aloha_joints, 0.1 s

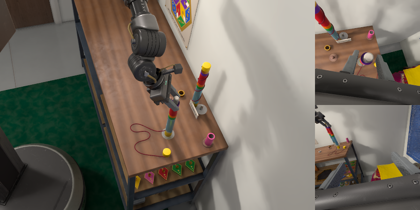R joints -24 56 -42 93 33 33 -140, 334 -367 165, 83 55 -13, 56 -83 2, 110. L joints 70 34 -93 96 -58 -51 -31, 620 249 238, 59 11 -80, 18 -98 0, 42. Torso joints 938. Base. Camera 663 -408 1218, -8 53 -84, 96 28 8
[1.223, 0.602, -1.623, 1.678, -1.019, -0.898, -0.535, 0.38, -0.427, 0.983, -0.736, 1.630, 0.567, 0.570, -2.437, 1.00, 0.938, 0.000, 0.000, 0.000]

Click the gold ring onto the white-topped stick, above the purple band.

[1.212, 0.612, -1.620, 1.732, -1.060, -0.929, -0.480, 0.38, -0.428, 0.984, -0.736, 1.630, 0.568, 0.570, -2.438, 1.00, 0.938, 0.000, 0.000, 0.000]
